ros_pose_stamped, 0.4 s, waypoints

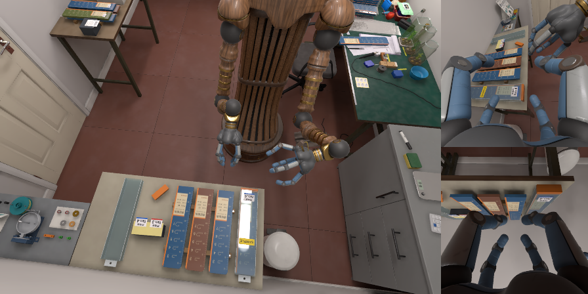R 693 -205 194, 75 0 -66, 47 70 53, 50, tips 0 -35 179, 34 0 179, 0 34 179, -34 0 179. L 742 17 296, 23 -88 -43, -83 -41 39, 120, tips 0 70 179, 69 0 179, 0 -69 179, -69 0 179. Base. Camera 1120 -207 1262, -43 -4 -90, -10 100 0
right_pose: {position: {x: 0.6926, y: -0.2050, z: 0.1941}, orientation: {x: 0.350, y: 0.840, z: 0.159, w: 0.382}}
right_gripper: {position: 0.0497}
right_thumb: {thumb_x: 0.0000, thumb_y: -0.0349, thumb_z: 0.1788}
right_index: {index_x: 0.0344, index_y: 0.0000, index_z: 0.1789}
right_middle: {middle_x: 0.0000, middle_y: 0.0344, middle_z: 0.1789}
right_ring: {ring_x: -0.0344, ring_y: 0.0000, ring_z: 0.1789}
left_pose: {position: {x: 0.7422, y: 0.0168, z: 0.2965}, orientation: {x: 0.765, y: -0.357, z: 0.343, w: 0.412}}
left_gripper: {position: 0.1197}
left_thumb: {thumb_x: 0.0000, thumb_y: 0.0700, thumb_z: 0.1792}
left_index: {index_x: 0.0694, index_y: 0.0000, index_z: 0.1790}
left_middle: {middle_x: 0.0000, middle_y: -0.0694, middle_z: 0.1790}
left_ring: {ring_x: -0.0694, ring_y: 0.0000, ring_z: 0.1790}
base: {forward: 0.0000, left: 0.0000, turn_left: 0.000}

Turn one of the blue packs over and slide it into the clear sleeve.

right_pose: {position: {x: 0.7666, y: -0.2007, z: 0.0563}, orientation: {x: 0.339, y: 0.807, z: 0.182, w: 0.448}}
right_gripper: {position: 0.0500}
right_thumb: {thumb_x: 0.0000, thumb_y: -0.0350, thumb_z: 0.1793}
right_index: {index_x: 0.0347, index_y: 0.0000, index_z: 0.1790}
right_middle: {middle_x: 0.0000, middle_y: 0.0348, middle_z: 0.1790}
right_ring: {ring_x: -0.0348, ring_y: 0.0000, ring_z: 0.1790}
left_pose: {position: {x: 0.7417, y: 0.0169, z: 0.2956}, orientation: {x: 0.765, y: -0.357, z: 0.343, w: 0.412}}
left_gripper: {position: 0.1208}
left_index: {index_x: 0.0698, index_y: 0.0000, index_z: 0.1791}
left_middle: {middle_x: 0.0000, middle_y: -0.0698, middle_z: 0.1790}
left_ring: {ring_x: -0.0698, ring_y: 0.0000, ring_z: 0.1790}
base: {forward: -0.0001, left: 0.0001, turn_left: 0.000}
